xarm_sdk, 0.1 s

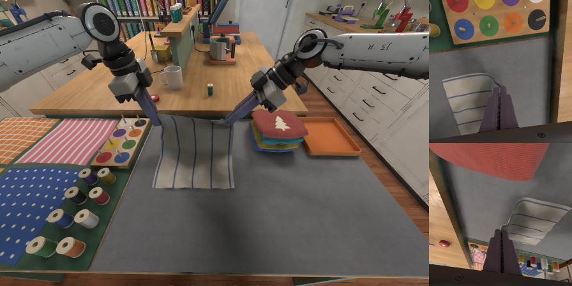R 555 -51 951, 7 62 -78, -100 0 -9, 2. L 555 182 945, 7 -17 -98, 100 0 7, 2. Base. Head 0 46. Camera 151 0 1259, 70 0 -72, 0 -100 0
right.set_servo_cartesian([554.8, -51.1, 951.2, -173.5, 38.3, -86.0])
right.set_gripper_position(12)
left.set_servo_cartesian([555.3, 182.2, 944.7, 175.8, 10.1, 89.4])
left.set_gripper_position(12)
base.move(0.0, 0.0, 0.0)
head.move(-0.1, 45.7)

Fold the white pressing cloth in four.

right.set_servo_cartesian([534.4, -52.2, 957.0, -170.2, 39.1, -83.9])
right.set_gripper_position(0)
left.set_servo_cartesian([536.0, 182.2, 948.7, 174.2, 10.0, 89.1])
left.set_gripper_position(4)
head.move(-0.1, 45.8)
